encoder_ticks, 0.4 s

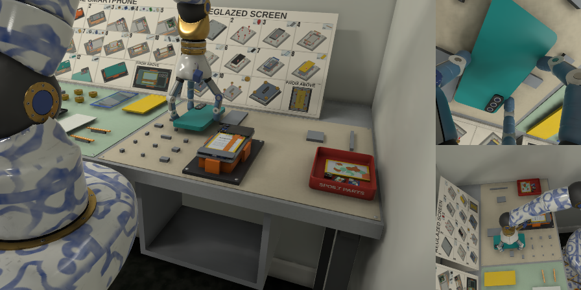R joints -9 30 -2 101 2 49 -95, 523 57 29, 0 0 -100, -19 98 0, 92, tips 0 -63 146, 42 26 146, -42 26 147. Torso joints 437. Base. Camera -152 -419 324, 78 46 -42, 52 -85 3
1949,2393,2023,3200,2066,2603,962,92,0,-63,146,42,26,146,-42,26,147,437,0,0,2048

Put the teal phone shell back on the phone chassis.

1981,2327,2022,3245,2063,2622,924,77,0,-46,146,33,10,144,-40,18,147,437,0,0,2048
